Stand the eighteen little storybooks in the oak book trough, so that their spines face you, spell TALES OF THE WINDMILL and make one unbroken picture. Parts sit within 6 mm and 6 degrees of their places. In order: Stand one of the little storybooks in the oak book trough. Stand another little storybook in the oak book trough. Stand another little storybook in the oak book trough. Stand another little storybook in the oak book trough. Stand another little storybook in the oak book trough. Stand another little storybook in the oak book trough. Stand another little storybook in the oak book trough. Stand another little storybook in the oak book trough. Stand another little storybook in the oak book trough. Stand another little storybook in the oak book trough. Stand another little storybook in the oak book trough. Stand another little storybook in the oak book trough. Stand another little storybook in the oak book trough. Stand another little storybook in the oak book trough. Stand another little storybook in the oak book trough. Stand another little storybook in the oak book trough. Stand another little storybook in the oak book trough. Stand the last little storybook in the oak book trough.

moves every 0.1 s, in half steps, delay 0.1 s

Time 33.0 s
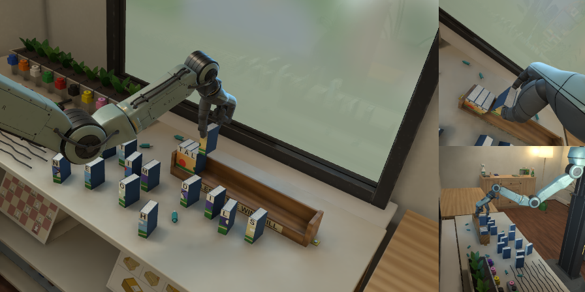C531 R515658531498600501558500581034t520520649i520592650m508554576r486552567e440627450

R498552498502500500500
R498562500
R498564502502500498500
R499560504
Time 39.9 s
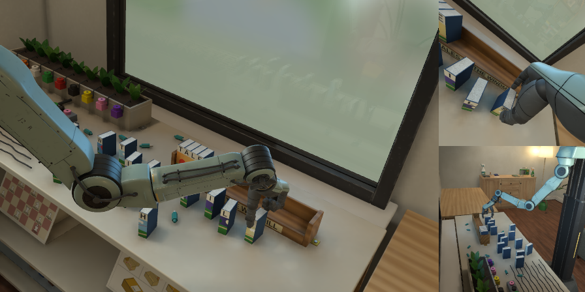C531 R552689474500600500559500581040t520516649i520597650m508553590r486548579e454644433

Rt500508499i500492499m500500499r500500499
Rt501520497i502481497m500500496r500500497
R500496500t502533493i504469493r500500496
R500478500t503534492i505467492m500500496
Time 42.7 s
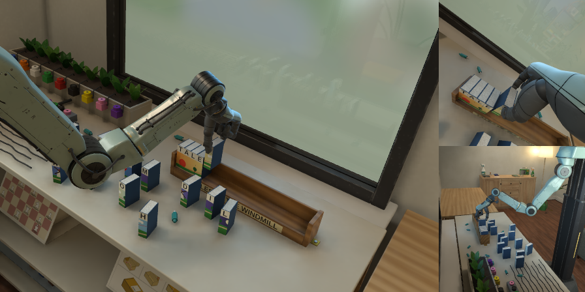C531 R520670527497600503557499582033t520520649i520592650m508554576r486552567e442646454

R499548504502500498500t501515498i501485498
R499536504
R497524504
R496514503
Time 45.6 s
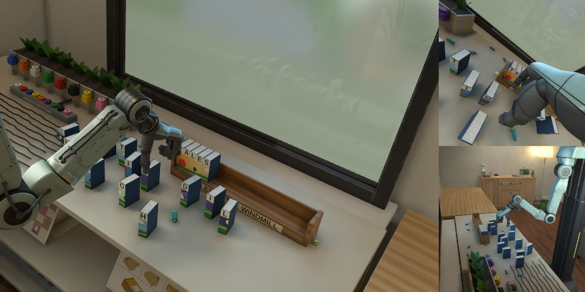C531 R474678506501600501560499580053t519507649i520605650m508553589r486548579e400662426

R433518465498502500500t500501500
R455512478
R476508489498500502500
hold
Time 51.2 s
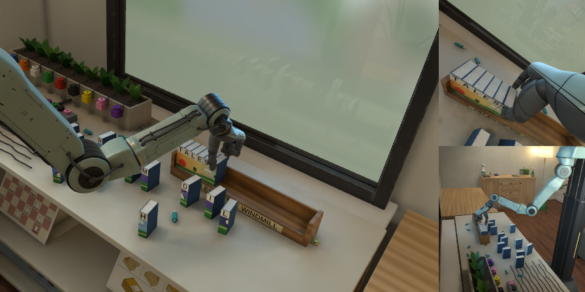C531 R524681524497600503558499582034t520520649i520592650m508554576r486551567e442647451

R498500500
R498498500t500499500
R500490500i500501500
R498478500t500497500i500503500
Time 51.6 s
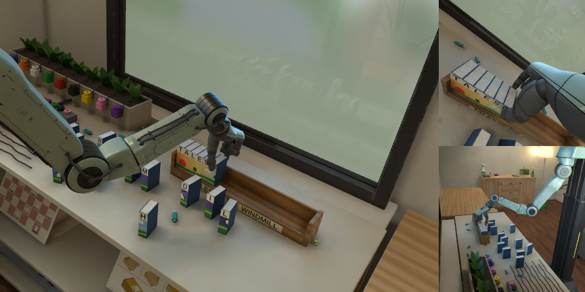C531 R524681525498600502558499582037t519518649i520594650m508554576r486551567e441647451

R494458501t500493500i500506500m500499504r500499503
R480446505t500491500i500508500m500500507r500498507
R447460511t500491500i500508500m500500507r500497508
R414486518t500495500m500500507r500498508
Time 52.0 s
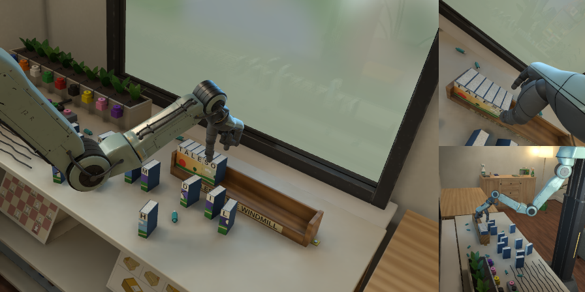C531 R521672525499600503558499581047t519511649i520601650m508553581r486550572e442647452

R400500519498502500500m500499506
R396502522m500499505r500500503
R398504522r500500502
R400506519
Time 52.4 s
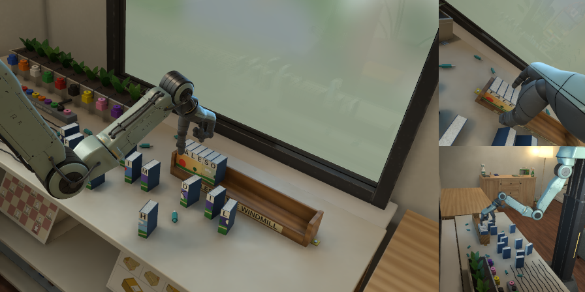C531 R496672530499600502559499581052t519507649i520604650m508552589r486548579e426654450

R400508519500502500500m500500501
R400508521
R400508521498502502500
R400508521498502502500
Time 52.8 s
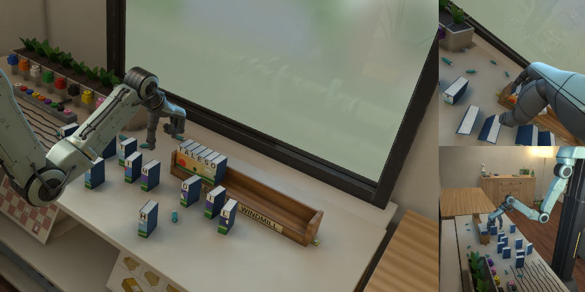C531 R477673534500600502560499580052t519507649i520605650m508552589r486548580e417657447

R400510521
R400510519500502500500
R400510519
R400510521
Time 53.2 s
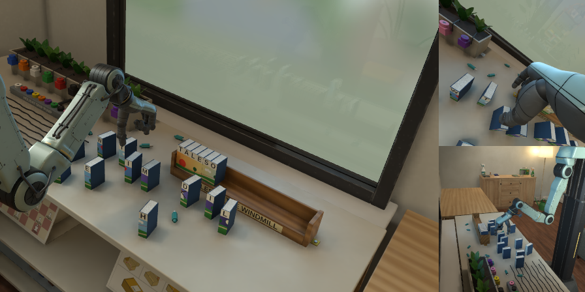C531 R451675539500600501562499579052t519507649i520605650m508552590r486548580e405660443

R400512521498500500500
R400512521498502500500
R400512519
R400512519
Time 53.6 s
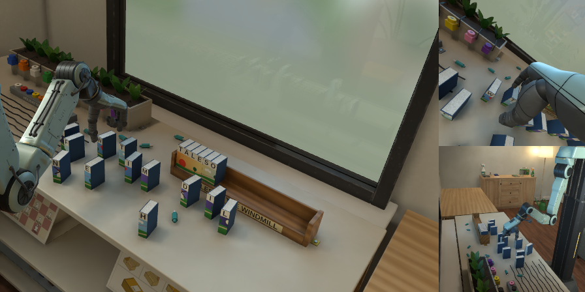C531 R432678543501600501562499578052t519507649i520605650m508552590r486548580e401660442

R406514521500500502500
R412514520
R431512513
R453508508
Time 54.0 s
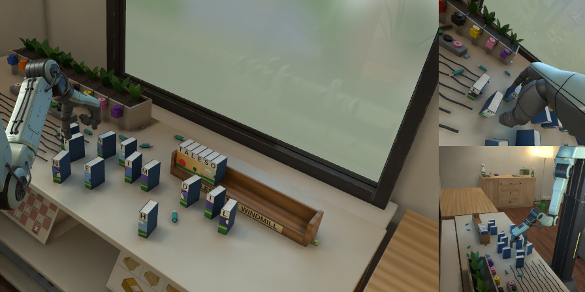C531 R410681547501600501563499578052t519507649i520605650m508552590r486548580e396660443

R476504505498502502500
hold
R502500500500500500500
R502500500
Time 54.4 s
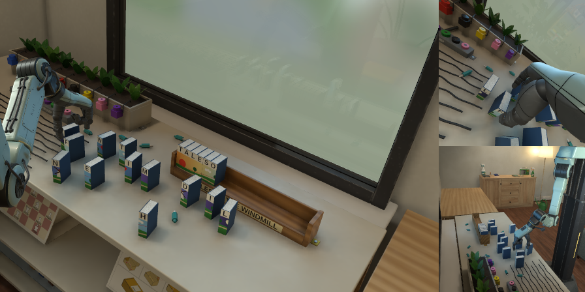C531 R407681548500600500563500577052t519507649i520605650m508552590r486548580e395660444

R500502500t500502500
R500522500t500505500i500496500
R502540500t500508500i500493500
R502538498t500510500i500490500
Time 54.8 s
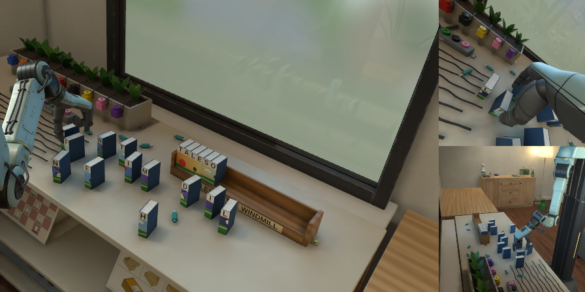C531 R407685548500600500563500578048t519510649i520603650m508552590r486548580e395660443

R502524498t500510500i500489500
R500510500i500493499m500500499r500501499
Rt501519497i502482497m500500496r500500497
Rt503531493i504471493r500500496
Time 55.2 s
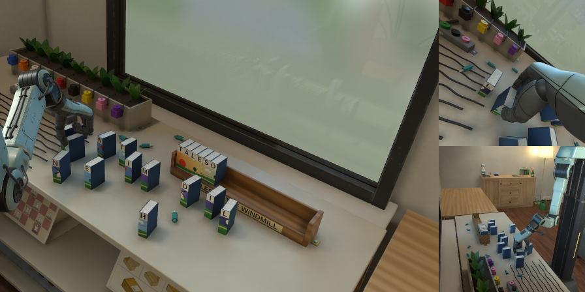C531 R407689548500600500563500577035t519519649i520593650m508552589r486548579e395661440

R500496500t503534491i504468492m500500496
R500480500t503534491i504465491m500500496r500500497
R500460500t502531493i504468493m500500496r500500497
R500432500t502527494i504472494m500500496r500500497
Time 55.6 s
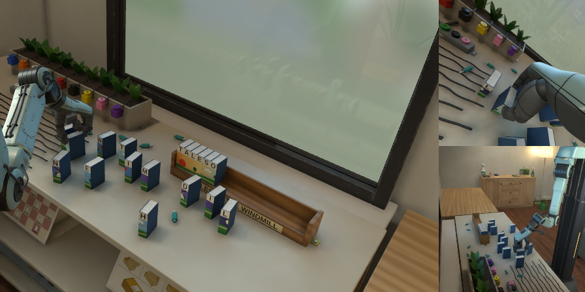C531 R407686548500600500563500577031t519522648i519592650m508553583r486548575e395661441

R504412499t501521496i503478496m500500496r500501497
R522410495500498500500t501515498i502484498m500500496r500501497
R545422490t501511499i502488499m500500497r500501497
R572446482t501508499i502491499m500501497r500501497
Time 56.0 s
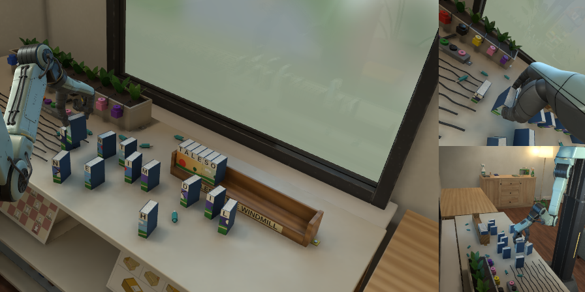C531 R411669547500600501563499578033t519521649i519592650m508553578r486549571e396659448

R592468478t501507499i501493499
R602480476500498500500t500509499i500492499r500502498
R604484476t501513498i501488498
R604488476500498500500t501519497i502482497
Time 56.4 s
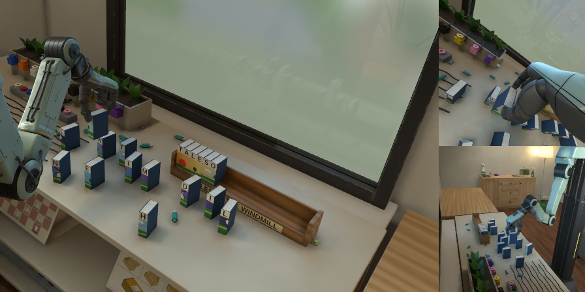C531 R431662542500600501562500579034t519520649i519592650m508554576r486551568e401659450

R602490476i502481497
R602492476t501520497
R602492476500500500500t501519497
R604492476502498500500t501518497i502483497
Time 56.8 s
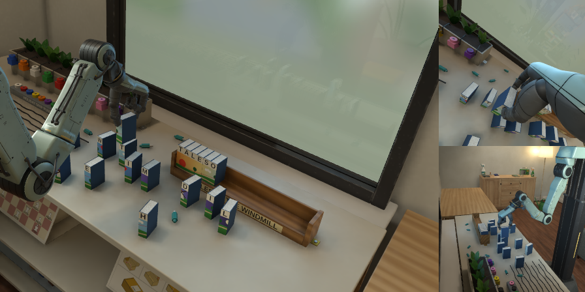C531 R456659537499600501561500579033t519521649i519592650m508554576r486552567e411657451

R603494474
R602494474t501516498i502485498
R602496476500500500500
R604496476500498500500
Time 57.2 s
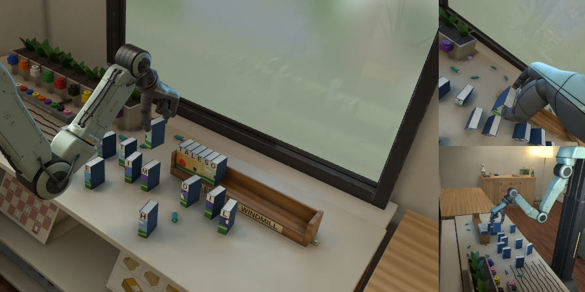C531 R476658532498600501560500580033t519520649i519592650m508554576r486552567e419655452

R604496476t500515498i502486498
R602496476t500514498
R602496476502498498500
R602498476t501514498
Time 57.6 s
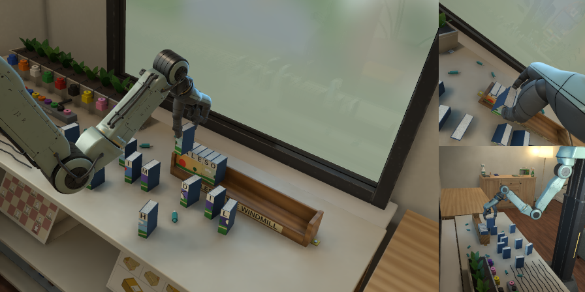C531 R499658527498600501559500581033t519520649i520592650m508554576r486552567e431651454

R602498474
R600498477500500500500
R592498480
R572498482
